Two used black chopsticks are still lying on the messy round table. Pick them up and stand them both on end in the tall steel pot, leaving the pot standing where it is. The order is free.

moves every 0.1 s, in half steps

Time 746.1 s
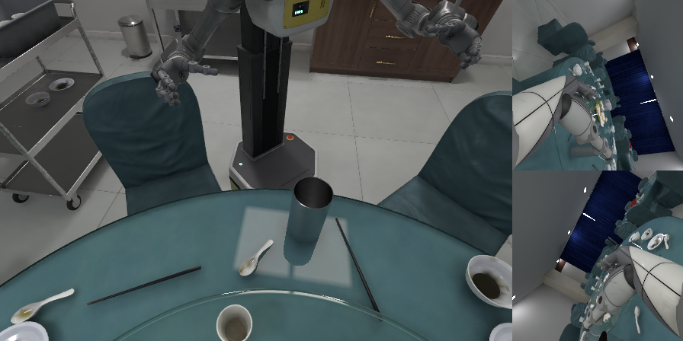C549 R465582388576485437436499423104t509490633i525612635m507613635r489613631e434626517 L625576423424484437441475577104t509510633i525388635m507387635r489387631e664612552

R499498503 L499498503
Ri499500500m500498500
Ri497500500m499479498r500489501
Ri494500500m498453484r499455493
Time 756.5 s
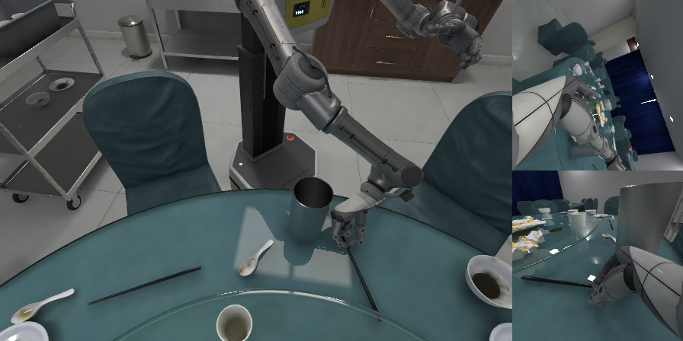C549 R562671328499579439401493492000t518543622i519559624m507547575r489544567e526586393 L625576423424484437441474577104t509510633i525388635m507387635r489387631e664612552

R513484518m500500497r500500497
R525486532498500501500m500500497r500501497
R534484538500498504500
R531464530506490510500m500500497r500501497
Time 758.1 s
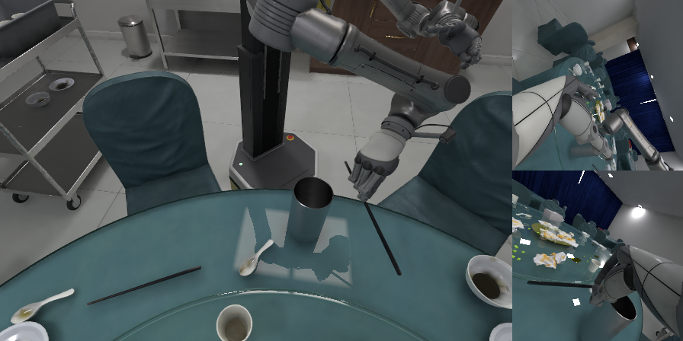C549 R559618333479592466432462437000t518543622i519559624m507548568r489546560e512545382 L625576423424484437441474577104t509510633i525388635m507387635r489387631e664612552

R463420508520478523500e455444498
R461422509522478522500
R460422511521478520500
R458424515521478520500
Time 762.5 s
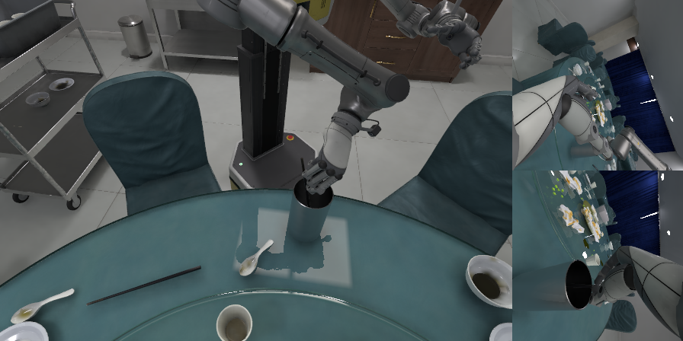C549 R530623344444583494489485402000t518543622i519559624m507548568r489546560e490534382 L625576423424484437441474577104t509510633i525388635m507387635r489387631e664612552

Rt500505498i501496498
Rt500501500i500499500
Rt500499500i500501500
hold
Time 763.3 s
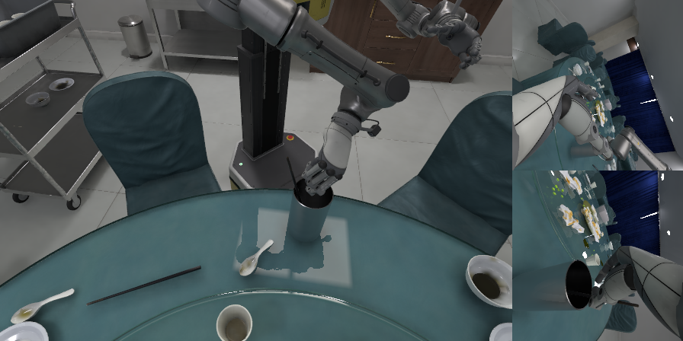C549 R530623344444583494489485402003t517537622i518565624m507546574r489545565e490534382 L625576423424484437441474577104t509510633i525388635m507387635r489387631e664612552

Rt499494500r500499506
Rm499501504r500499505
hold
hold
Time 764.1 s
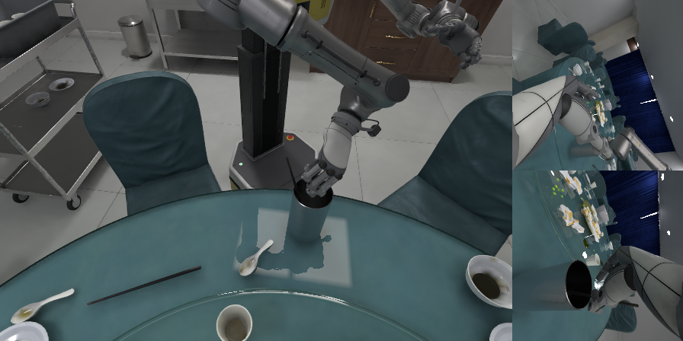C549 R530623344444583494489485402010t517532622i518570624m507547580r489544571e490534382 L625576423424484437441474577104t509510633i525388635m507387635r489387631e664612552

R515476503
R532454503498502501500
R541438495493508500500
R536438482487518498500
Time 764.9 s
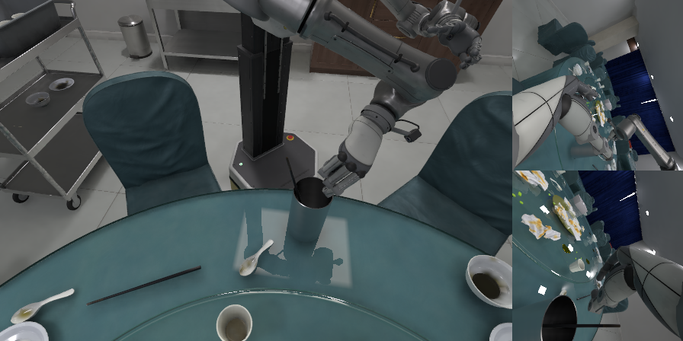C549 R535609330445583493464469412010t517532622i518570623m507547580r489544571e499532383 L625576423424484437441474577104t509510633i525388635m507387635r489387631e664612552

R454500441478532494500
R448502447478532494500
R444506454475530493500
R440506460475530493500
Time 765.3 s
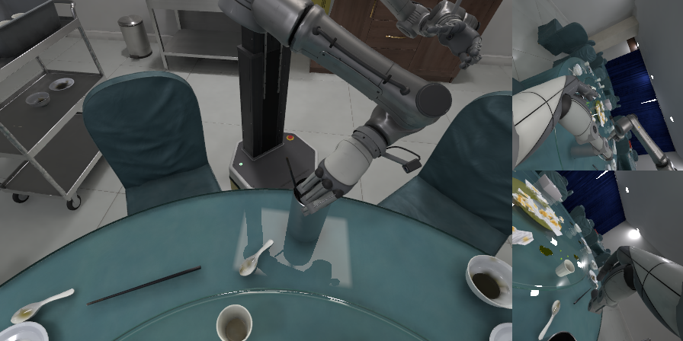C549 R525610319448585492444459428010t517532622i518570623m507547580r489544571e499536382 L625576423424484437441474577104t509510633i525388635m507387635r489387631e664612552

R437508467477530492500
R435506471477530492500
R434506478477530492500
R436504481477530492500
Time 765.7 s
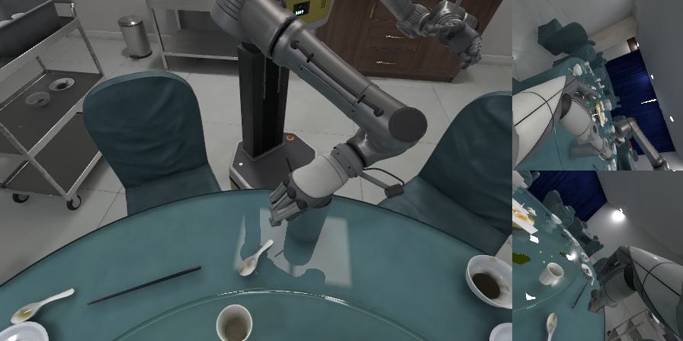C549 R512612313451586490427453450010t517532622i518570623m507547580r489544571e496540381 L625576423424484437441474577104t509510633i525388635m507387635r489387631e664612552

R435504484477530492500
R436504489478530494500
R437502490475530493500
R438502492475528493500
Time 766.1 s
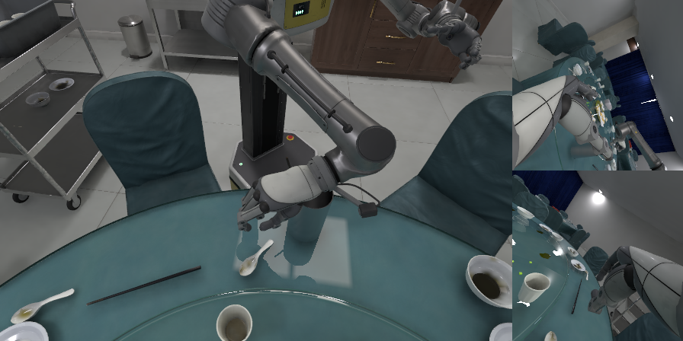C549 R498613310453587486417451475010t517532622i518570623m507547580r489544571e492543381 L625576423424484437441474577104t509510633i525388635m507387635r489387631e664612552

R439502494477528492500
R438502496477530492500
R439500498474530492500
R442500499475528493500
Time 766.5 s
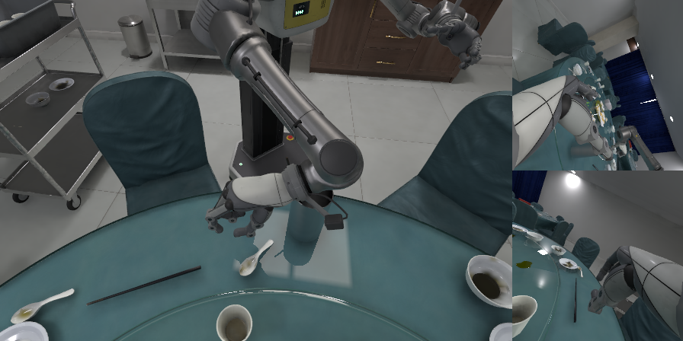C549 R486614308454587481411454502010t517532622i518570623m507547580r489544571e486545381 L625576423424484437441474577104t509510633i525388635m507387635r489387631e664612552

R443500501475528493500
R444500500475530493500
R444500500477530492500
R444500500477528492500
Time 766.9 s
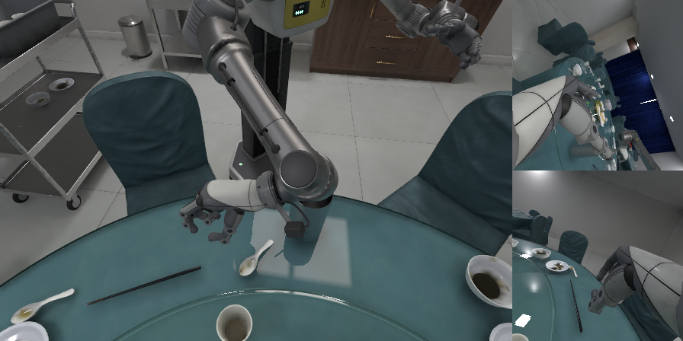C549 R474615307454585476412461528010t517532622i518570623m507547580r489544571e482548381 L625576422424484437441474577104t509510633i525388635m507387635r489387631e664612552

R444498502475528493500
R445500504475528493500
R446500503475528493500
R448500502475530493500
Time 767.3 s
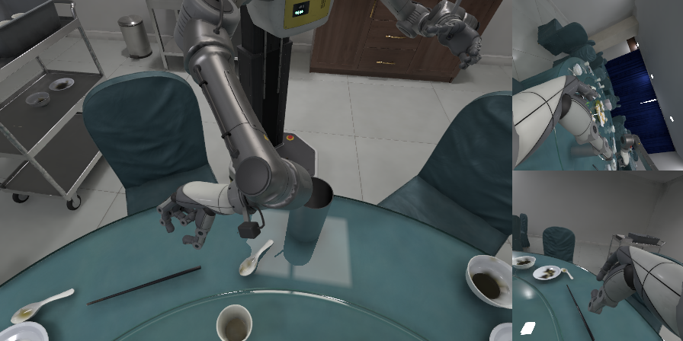C549 R463615307452583471419472552010t517532622i518570623m507547580r489544571e477550382 L625576423424484437441474577104t509510633i525388635m507387635r489387631e664612552

R448502502475530493500
R448502502475528493500
R448506502474528494500
R451508503474530494500
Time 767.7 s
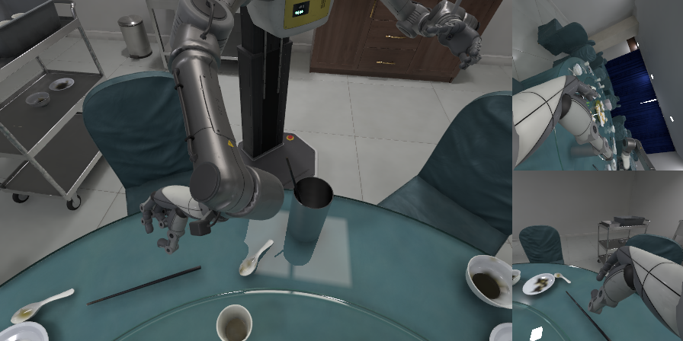C549 R452617307449579466431486572010t517532622i518570623m507547580r489544571e474552382 L625576422424484437441474577104t509510633i525388635m507387635r489387631e664612552

R457516502476528495500
R465522499478526494500
R480516502486516496500
hold
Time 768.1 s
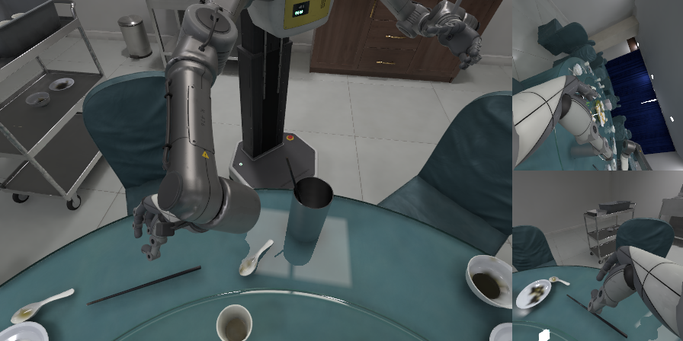C549 R446620306446577465443498582010t517532622i518570623m507547580r489544571e476557382 L625576422424484437441474577104t509510633i525388635m507387635r489387631e664612552

hold
hold
hold
hold
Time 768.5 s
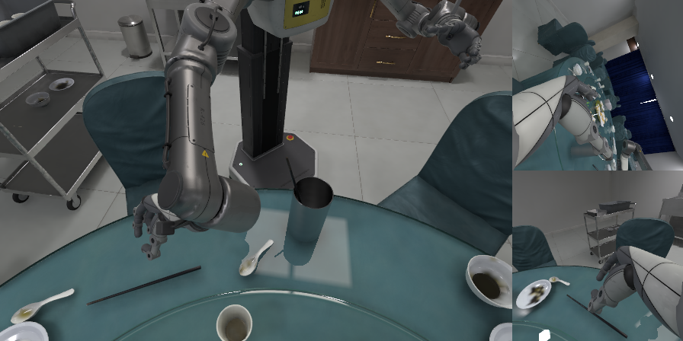C549 R446620306446577465443498582010t517532622i518570623m507547580r489544571e476557382 L625576423424484437441474577104t509510633i525388635m507387635r489387631e664612552

R501498506
hold
hold
hold
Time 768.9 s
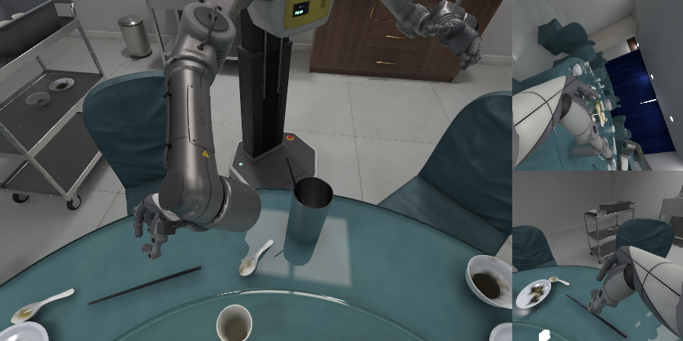C549 R446620306447577465443498582010t517532622i518570623m507547580r489544571e475557382 L625576422424484437441474577104t509510633i525388635m507387635r489387631e664612552

R500498504 L499500503
R500506504e511516498 L499510503e500510496
R500518504e511528498 L499522503e501524497
R500532504e511540498 L500534504e501536497
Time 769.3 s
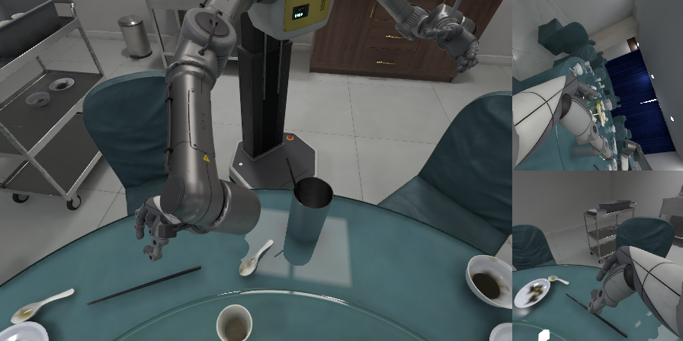C549 R446624306447577465443498582010t517532622i518570623m507547580r489544571e475559382 L625579422424484437441474577104t509510633i525388635m507387635r489387631e664614552

R500540504e511548498 L502542503e501542497
R500550504e513558499 L502552503e497548499
R500550504e513558499 L499550503e497548499
R500544504e512552497 L499544503e498544497
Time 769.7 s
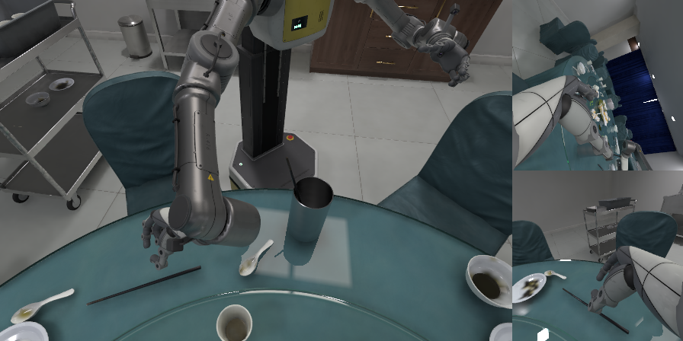C549 R446633306446577465443498582010t517532622i518570623m507547580r489544571e476569382 L625589422424484437441474577104t509510633i525388635m507387635r489387631e664623552

R500538504e511546498 L499540503e501542497
R500538504e511548498 L499542503e501542497
R500536504e509548499 L499540503e501542497
R500536504e509546499 L499536503e500540496
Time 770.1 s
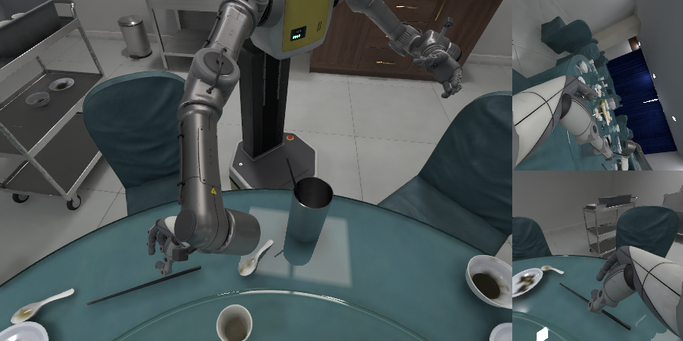C549 R446643306446577465443498582010t517532622i518570623m507547580r489544571e476578382 L625599422424484437441474577104t509510633i525388635m507387635r489387631e664632552

R500534504e509544499 L500534504e501540497
R500536504e511546498 L500538504e501542497
R500538504e511548498 L500542504e501544497
R502542503e511550498 L499544503e501544497
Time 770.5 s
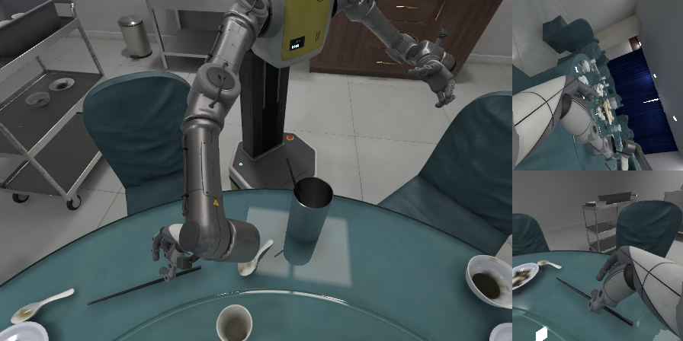C549 R446651306446577465443498582010t517532622i518570623m507547580r489544571e476586382 L625607423424484437441474577104t509510633i525388635m507387635r489387631e664641552

R502540503e509550499 L499542503e500544496
R500540504e509548499 L501540502e500542496
R499536505e509546499 L499538503e500542496
R500538504e509548499 L499540503e501542497
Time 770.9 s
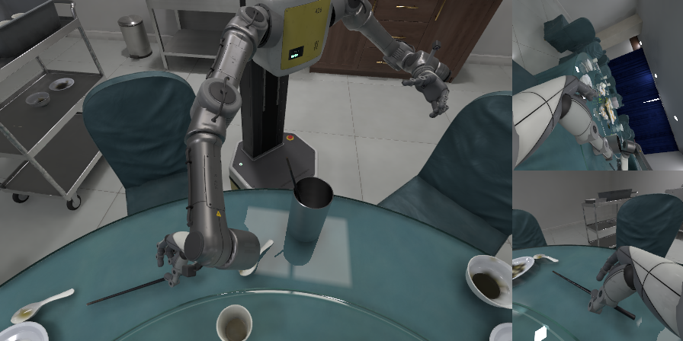C549 R446660307446577465443498582010t517532622i518570623m507547580r489544571e476595382 L625616423424484437441474577104t509510633i525388635m507387635r489387631e664649552

R500536504e508548498 L499538503e502542496
R500530504e506542499 L501532502e503540494
R500518504e504532500 L499520503e503530494
R500508504 L499508503e501516495
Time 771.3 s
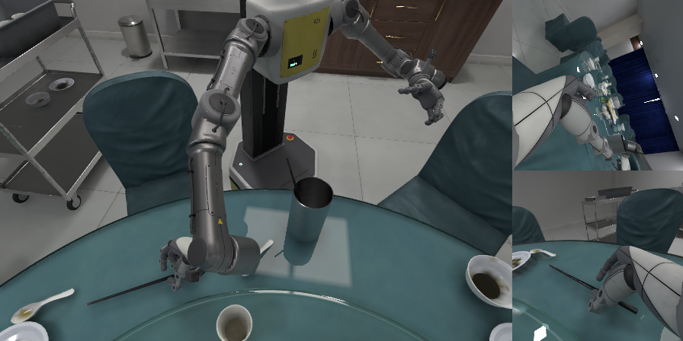C549 R446666306446577465443498582010t517532622i518570623m507547580r489544571e475603382 L625622422424484437441474577104t509510633i525388635m507387635r489387631e664657552

L500500504
hold
hold
hold
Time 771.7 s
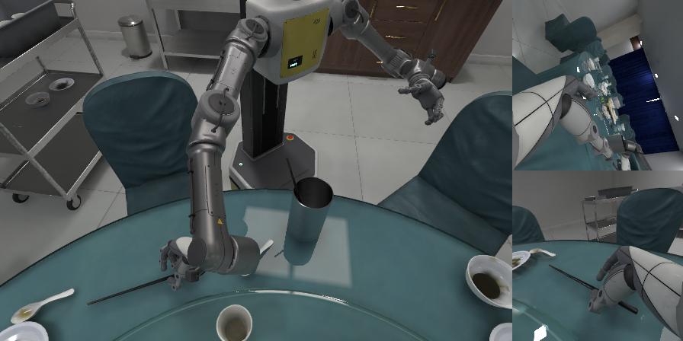C549 R446666307447577465443498582010t517532622i518570623m507547580r489544571e475603382 L625622423424484437441474577104t509510633i525388635m507387635r489387631e664658552

hold
R500504504
R500508504
R500510504
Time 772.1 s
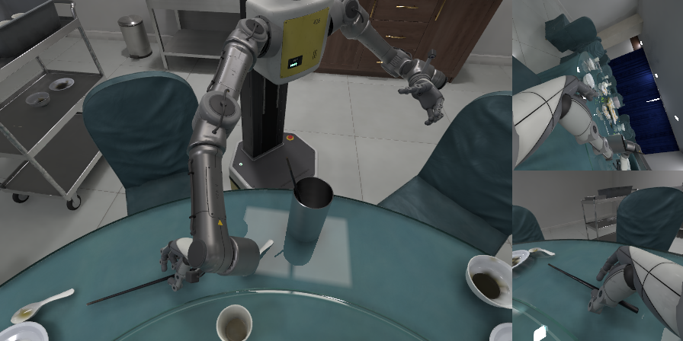C549 R446668307446577465443498582010t517532622i518570623m507547580r489544571e475604382 L625622423424484437441474577104t509510633i525388635m507387635r489387631e664658552

R500508504
R500508504
R500510504
R500510504
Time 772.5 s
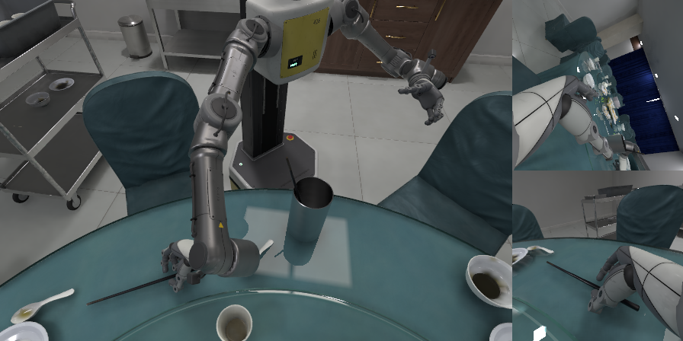C549 R446671307446577465443498582010t517532622i518570623m507547580r489544571e476606382 L625622423424484437441474577104t509510633i525388635m507387635r489387631e664658552

R500508504
R500508504
R500510504
R500496504
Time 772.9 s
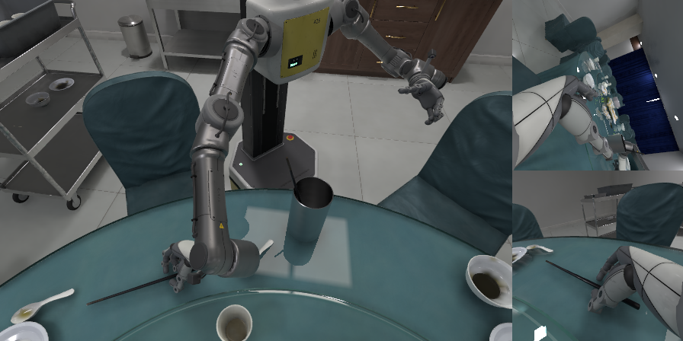C549 R446671307447577464443499582009t517533622i518570623m507547580r489544571e477607382 L625622423424484437441475577104t509510633i525388635m507387635r489387631e664658552

hold
hold
hold
hold
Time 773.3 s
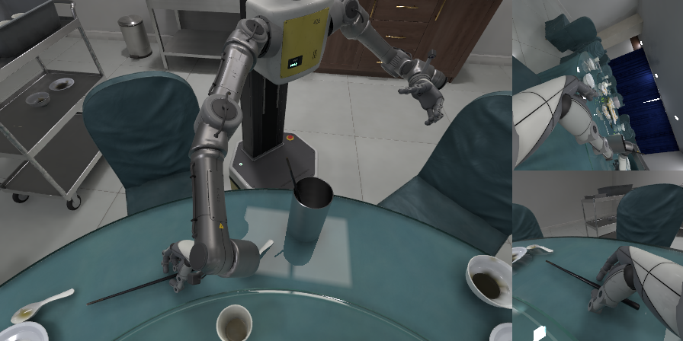C549 R446671307447577465443498582010t517532622i518570623m507547580r489544571e476606382 L625622423424484437441474577104t509510633i525388635m507387635r489387631e664658552

hold
Rt500502500i500498500
Rt501505500i500495500
hold
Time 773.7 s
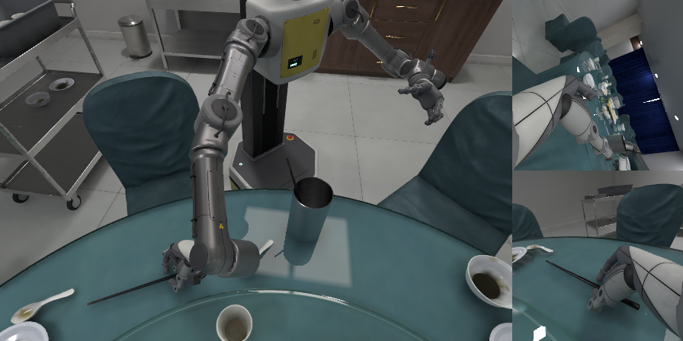C549 R446671307447577465443498582005t517535622i518567624m507547580r489544571e476606382 L625622423424484437441474577104t509510633i525388635m507387635r489387631e664658552

Rt501505500i501495500
Rt501505500i501495500
Rt501505500i501495500
Rt501505500i500495500
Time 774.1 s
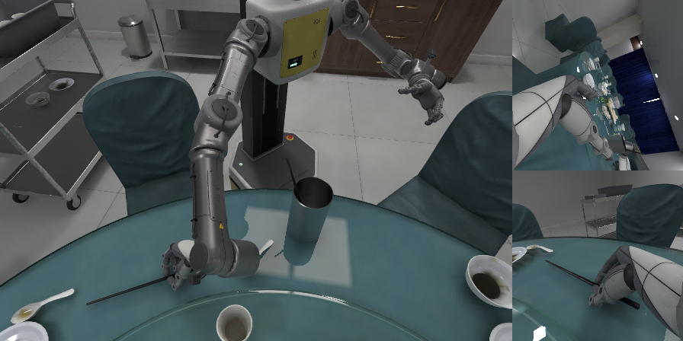C549 R446671307446577465443498582000t518541623i519562624m507547580r489544571e476606382 L625622423424484437441474577104t509510633i525388635m507387635r489387631e664658552

Rt500502500i500497500
Rt500503499i500497498
Rt500505498i501495497m500500497r500500497
Rt500505498
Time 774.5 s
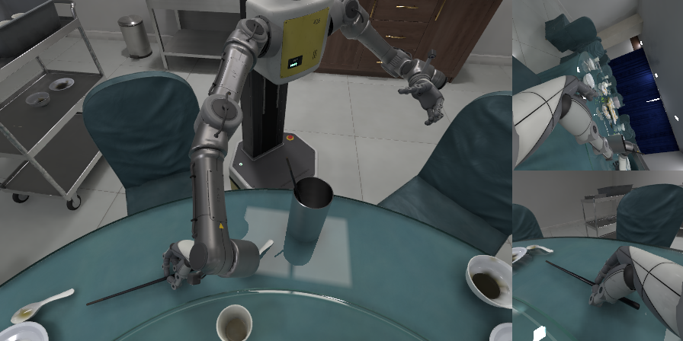C549 R446671307446577465443498582000t518542623i519561624m507547578r489544569e476606382 L625622423424484437441474577104t509510633i525388635m507387635r489387631e664658552

Rt501506498i501494498m500500496r500500497
Rm500500497r500500497
Rt500505498i500496498m500500497r500500497
Rt500505498m500500497r500500497
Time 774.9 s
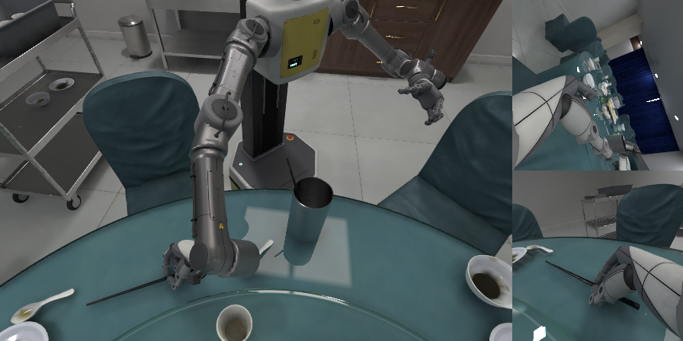C549 R446671307446577465443498582000t518542623i519560624m507547574r489544566e476606382 L625622423424484437441474577104t509510633i525388635m507387635r489387631e664658552

R501494502t500504499i500497499m500500497r500501498
R499484503500502500500m500501499
R500470504498502497500r500501500
R504456507496504486500t500503498r500500501
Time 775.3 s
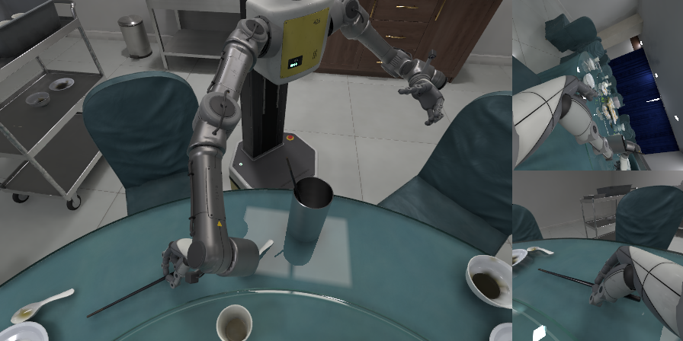C549 R446668307448577465444499583000t518543623i519560624m507548572r489545564e475605382 L625622422424484437441474577104t509510633i525388635m507387635r489387631e664658552

R508444509495506475500t500504498i501496498m500500501
R513438511494508469500t500504498
R518436511493508467500t500505499i501495498
R521438513493508467500t500505498i501494497m500500499r500500499
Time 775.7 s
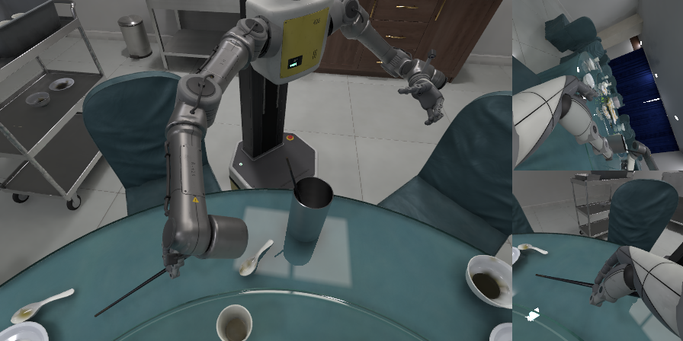C549 R450656308463585463450515585000t518543623i519560624m507547573r489545565e465594385 L625622423424484437441474577104t509510633i525388635m507387635r489387631e664658552

R521446513493506472500t500506498m500500498r500501498
R512466509496504481500t500507497i501493497m500501497r500501497
Rt500507497
Rt500506497i501494497m500501498r500501498
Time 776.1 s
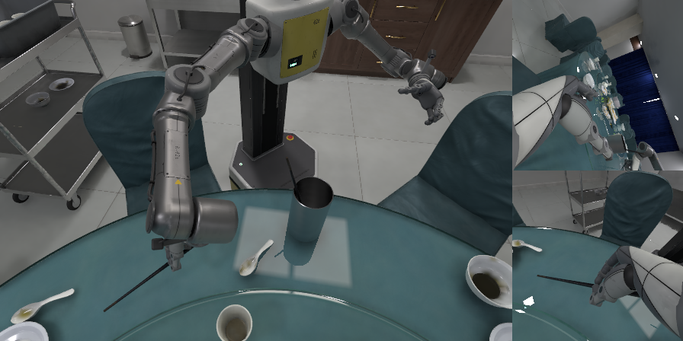C549 R452651309472588462454522586000t518543623i519560624m507548570r489546562e460589387 L625622423424484437441474577104t509510633i525388635m507387635r489387631e664658552

Rt500504498i501496498m500500499r500500499
Rt500503499m500499501r500499501
R502496503t500504499m500499503r500499503
R511480507497502490500t500504499i500496498
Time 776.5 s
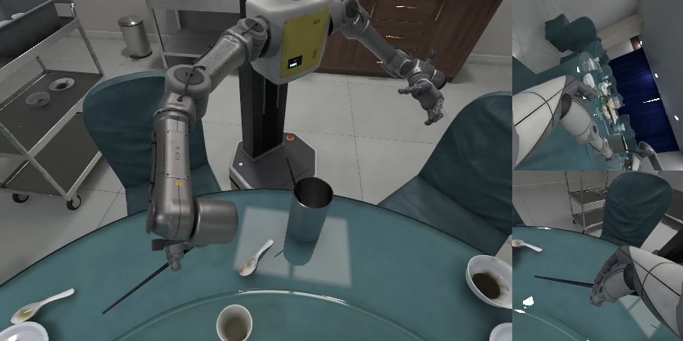C549 R452651309472588462454523586000t518543623i520560624m507547571r489545563e460589387 L625622423424484437441474577104t509510633i525388635m507387635r489387631e664658552

R524456514491506477500t500504498m500500502r500500502
R531438521487510466500
R536434523486510464500t500505498i501495498
R542434522488512463500t500505498
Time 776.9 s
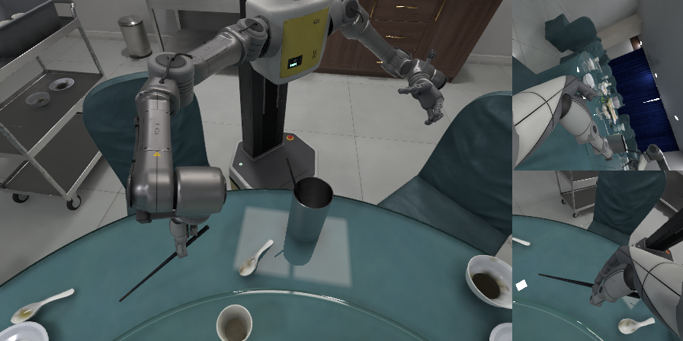C549 R460639313489589455467539586000t518543623i519560624m507547572r489545564e451584392 L625622423424484437441475577104t509510633i525388635m507387635r489387631e664658552

R547436521488514463500t500506498i501494497m500500499r500500499
R551438524486514464500t500507498m500501498r500500498
R553436525487516466500t500507497i501493496m500501497r500501497
R559436526487518466500t500507497
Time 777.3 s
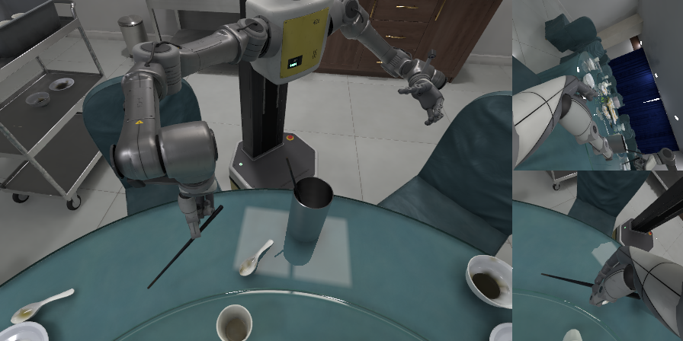C549 R471626316505585447487553584000t518543623i519560624m507548570r489546562e443579397 L625622423424484437441474577104t509510633i525388635m507387635r489387631e664658552

R562436527489518465500t500507497i501493497m500500498r500501498
R567434528490520467500t500507497
R573432530490522467500t500507497
R578432531491524468500t500507497
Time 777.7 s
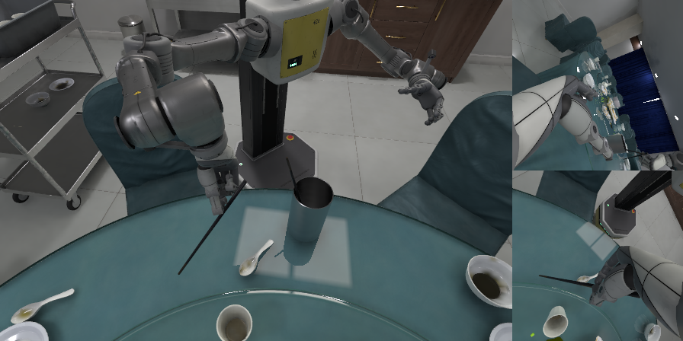C549 R486613321514578439513559579000t518543623i519560625m507548568r489546561e438576401 L625622423424484437441474577104t509510633i525388635m507387635r489387631e664658552

R579432533494526469500t500507497
R583430533499528470500t500507497
R588430532502528471500t500507497
R591432530506528474500t500507497
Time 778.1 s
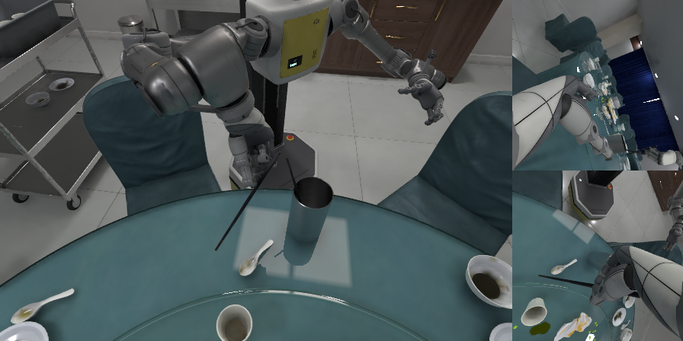C549 R503599327516575436540555574000t518543623i519560625m507548568r489546561e438574402 L625622423424484437441474577104t509510633i525388635m507387635r489387631e664658552

R590434531510526473500t500507497
R592436532512526472500t499507497
R592436532515526473500t499507497e537488481
R591440530517524474500t499507497
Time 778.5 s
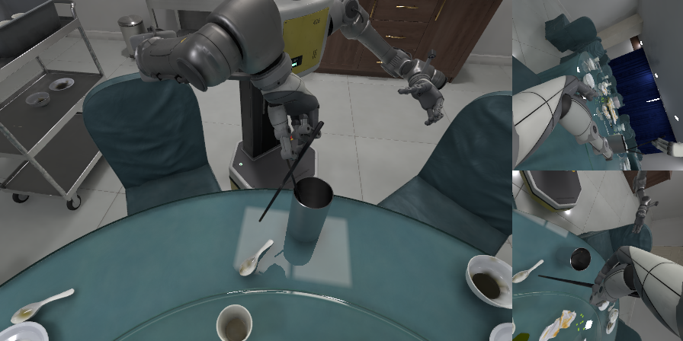C549 R522587333518578440562539568000t518543623i519560625m507548568r489546561e445572398 L625622423424484437441474577104t509510633i525388635m507387635r489387631e664658552

R590440529519520473500t499507497
R585448527520518475500t499507497
R577456525518516476500t499507497
R566468522516512479500t499507497
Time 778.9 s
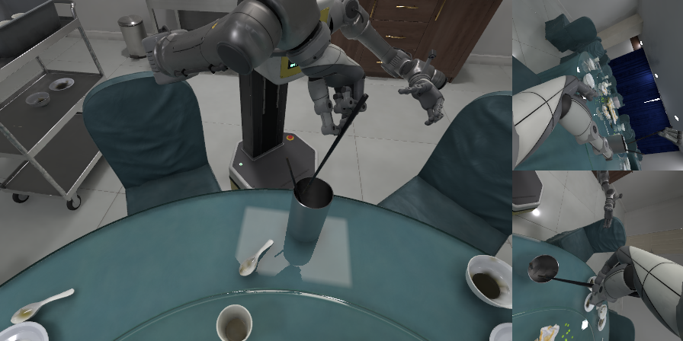C549 R539577338524582448576518563000t518543623i519560625m507548568r489546561e454571393 L625622423424484437441474577104t509510633i525388635m507387635r489387631e664658552

R554480517511508482500t499507497
R534490511507504489500t499506497
Rt499506497
Rt499505498i501495497
